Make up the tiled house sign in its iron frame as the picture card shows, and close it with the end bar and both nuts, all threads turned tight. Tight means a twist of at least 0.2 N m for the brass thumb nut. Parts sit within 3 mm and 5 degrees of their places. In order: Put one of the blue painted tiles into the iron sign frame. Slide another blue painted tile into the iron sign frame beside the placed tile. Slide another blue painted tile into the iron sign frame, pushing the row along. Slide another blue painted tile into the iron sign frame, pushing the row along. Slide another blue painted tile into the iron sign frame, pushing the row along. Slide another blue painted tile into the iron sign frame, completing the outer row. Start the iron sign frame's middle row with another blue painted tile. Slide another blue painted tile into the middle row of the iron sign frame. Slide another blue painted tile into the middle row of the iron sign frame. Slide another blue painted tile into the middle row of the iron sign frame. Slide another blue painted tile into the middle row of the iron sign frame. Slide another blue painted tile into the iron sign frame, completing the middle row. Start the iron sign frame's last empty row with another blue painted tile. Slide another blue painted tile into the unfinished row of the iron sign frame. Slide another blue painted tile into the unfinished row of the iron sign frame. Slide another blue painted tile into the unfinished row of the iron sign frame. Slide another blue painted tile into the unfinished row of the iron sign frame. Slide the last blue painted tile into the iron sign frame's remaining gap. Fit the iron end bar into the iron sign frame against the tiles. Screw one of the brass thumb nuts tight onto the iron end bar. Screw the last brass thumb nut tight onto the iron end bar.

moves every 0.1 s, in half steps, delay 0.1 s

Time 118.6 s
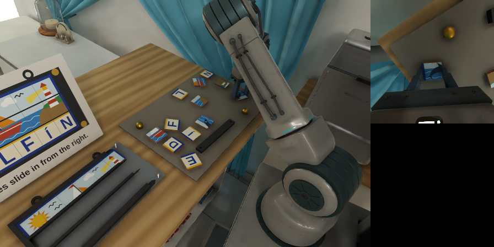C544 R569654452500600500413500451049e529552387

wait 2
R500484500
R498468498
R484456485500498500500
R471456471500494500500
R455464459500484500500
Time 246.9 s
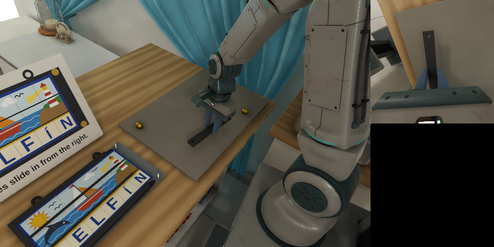C544 R532643391501600500430500571024e553512345

R439496468500548500500
R439498470500552500500
R439498470500554502500
R441498470500554502500
R441498470498554500500
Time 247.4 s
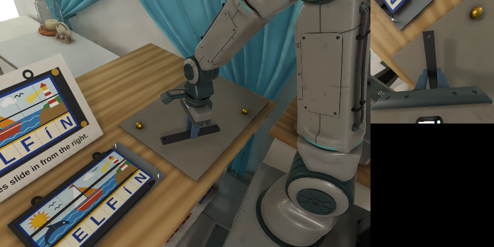C544 R515643382500600500471500596024e545513339

R441500470498554500500
R439500470500554502500e461512471
R439500468500556500500e459512469
R439502468500554500500e461514471
R441506472500554500500
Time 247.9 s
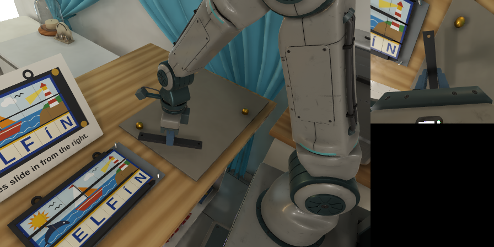C544 R499643374500600500520500598024e534516332

R441508472500550502500
R441508470500542502500
R443510470500532500500
R445510472500524500500
R457508479
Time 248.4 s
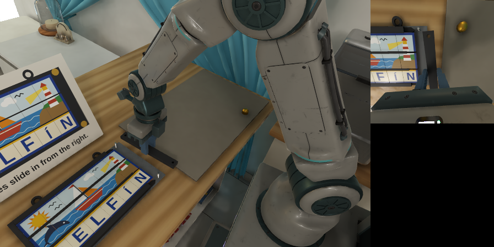C544 R483646367500600500555500583024e524522326

R472504485500504502500
R486500494
hold
hold
hold
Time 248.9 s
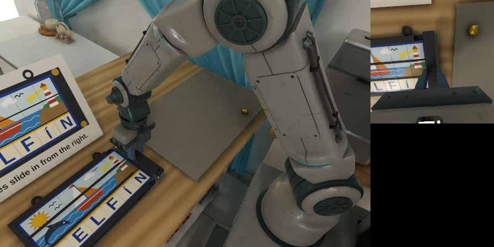C544 R478647364500600500558500581024e522523325

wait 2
R502500500
R502504500502500502500
R500508502504500504500
R500506502504500504500
R500506500
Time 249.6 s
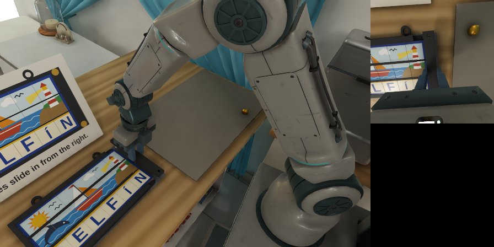C544 R478649364498600502559500581024e522523325

R500504500
R502502500
R502500500
R500500500
hold
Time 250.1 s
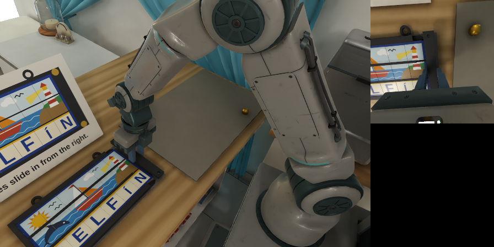C544 R478650364497600502558500581024e521523325

R500500500
R500500500
R502502500
R502504500
R502506500
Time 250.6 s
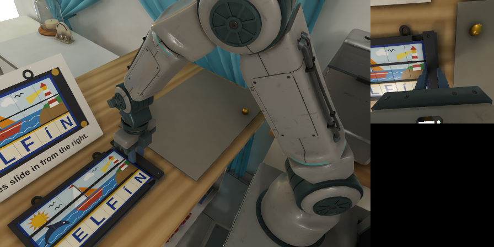C544 R478651364497600502558500581024e521524326

R500506500
R500508500
R500506500
hold
R500500500
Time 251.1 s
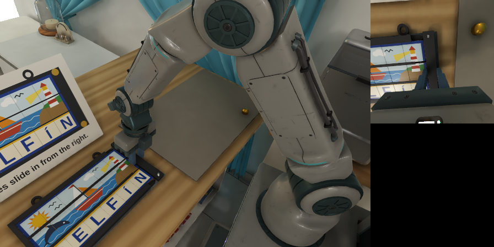C544 R478653364497600502558500581024e520525326

hold
R500500500
hold
hold
R500502500500500502510
hold
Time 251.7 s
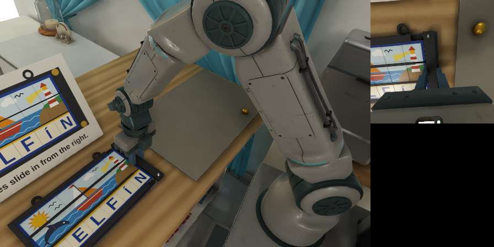C544 R478653364498600502558500581024e519525326

hold
hold
R500496500
R500484500
R500468502
R500458512500496500500
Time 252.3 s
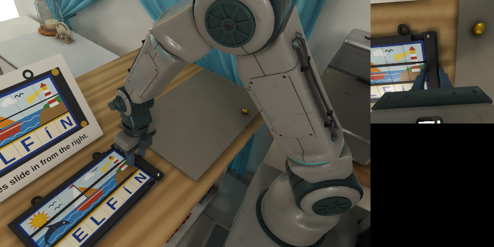C544 R478652364497600502558500581034e520524326

R499458528502488500506
R499470542500468498500
R496484552500446498500
R496494558500426498500e499506546
R496498558500414498500
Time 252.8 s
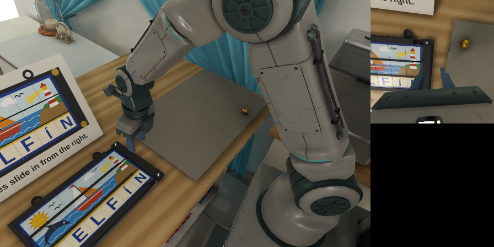C544 R478644372497600501539500592040e525522330

R496498556500410496500
R498502556500408496500
R498504556500408498500
R496504558502412498500
R496506558502426498500
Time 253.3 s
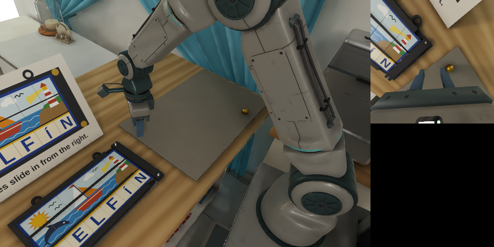C544 R477644387499600499461500592040e525525345

R496508554500442498500
R499508542500466500500
R499506528502486500500
R500502512
R500500504500500500500
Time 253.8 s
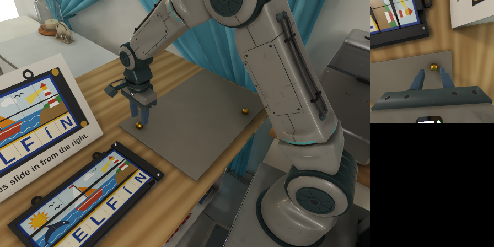C544 R476645399500600500425500566040e525529354

hold
R500500500
hold
hold
R500502500
R500510500
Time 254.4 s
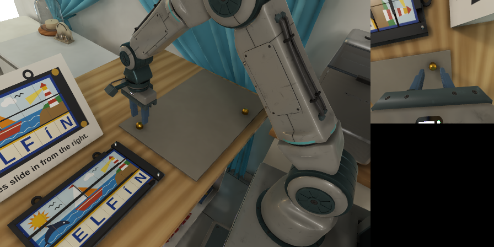C544 R476646399500600500425500566040e524529355

R500522502
R500530502
R498534502e484516505
R500528500e486514504
R500518500e492508502
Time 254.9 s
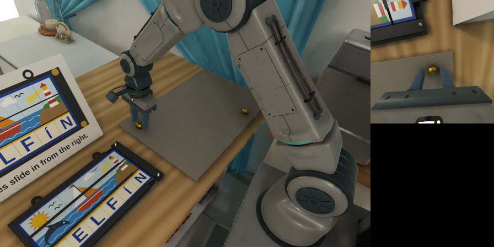C544 R476652400500600500425500566040e522532356

R500508500
hold
R500500500
R502500500500500500477
hold
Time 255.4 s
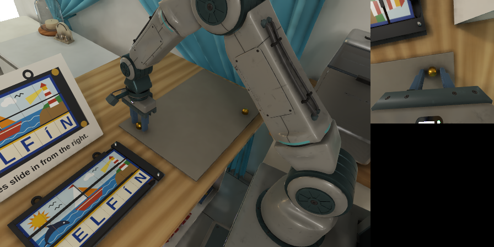C544 R476654400500600500425500566040e521533357

R500500500
hold
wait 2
R500484500500500500490
R498470498
R496460492500496500500
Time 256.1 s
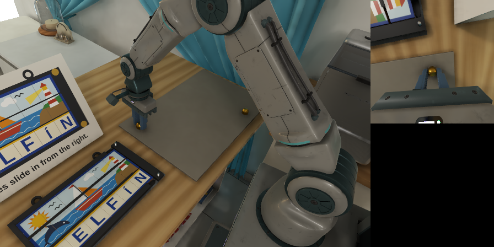C544 R476652400500600500425500566023e522532356

R492458486500486500500
R487466476500466500500
R481476465500444500500
R481490459500426500500
R479494459500416500500
